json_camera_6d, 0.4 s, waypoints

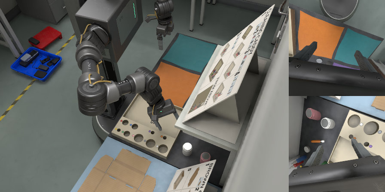R 113 128 1300, 42 71 56, -91 36 23, 82. L 109 -295 1514, 8 60 80, 39 -76 53, 110. Base. Camera 1253, -8 -60 -80
{"right": {"position": [0.113, 0.128, 1.300], "rotation": [0.034, 0.604, -0.796, -0.906, 0.356, 0.232], "gripper": 0.082}, "left": {"position": [0.109, -0.295, 1.514], "rotation": [-0.919, -0.266, 0.291, 0.386, -0.756, 0.529], "gripper": 0.110}, "base": [0.000, 0.000, 0.000]}

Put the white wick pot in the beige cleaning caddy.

{"right": {"position": [0.121, 0.142, 1.294], "rotation": [0.267, 0.443, -0.856, -0.845, 0.534, 0.012], "gripper": 0.076}, "left": {"position": [0.108, -0.296, 1.514], "rotation": [-0.919, -0.265, 0.291, 0.385, -0.756, 0.529], "gripper": 0.110}, "base": [0.000, 0.000, 0.000]}
